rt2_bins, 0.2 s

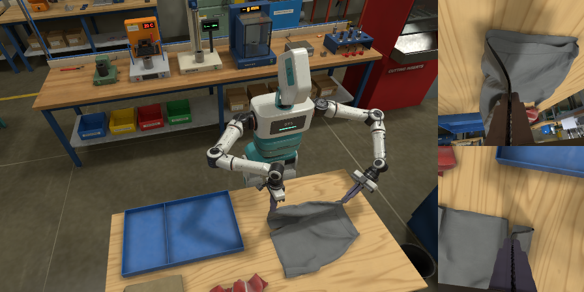R 500 -210 201, 11 0 -99, -99 0 -11, 2. L 510 208 121, 23 -76 -61, 96 28 2, 4. Base. Camera 1160 -601 1386, -70 14 -70, 24 97 -4

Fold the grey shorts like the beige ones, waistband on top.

0 142 127 119 128 119 127 255 139 128 122 125 142 142 246 128 128 128
